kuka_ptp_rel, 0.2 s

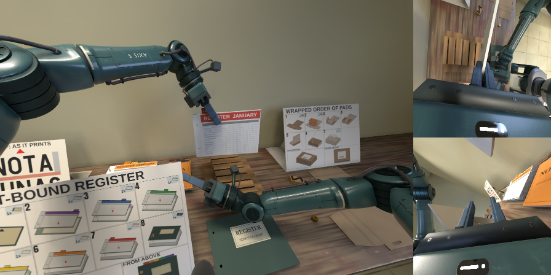R joints 75 38 -113 115 91 37 -150, 414 57 159, 36 92 19, 59 -7 -81, 35. L joints 118 11 -110 60 -29 76 -44, 518 -41 305, -16 -55 -82, -98 -1 20, 5. Torso joints 344. Base. Camera 119 -2 493, 84 -2 -54, -2 -100 0

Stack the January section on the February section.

R: PTP_REL {A1 0.63, A2 6.96, A3 -3.23, A4 3.14, A5 -9.50, A6 5.54, A7 -0.42}
L: PTP_REL {A1 0.43, A2 2.15, A3 1.04, A4 1.82, A5 1.84, A6 3.26, A7 0.36}
L: GRIP(0.0)
SET_torso({t1 0.9})
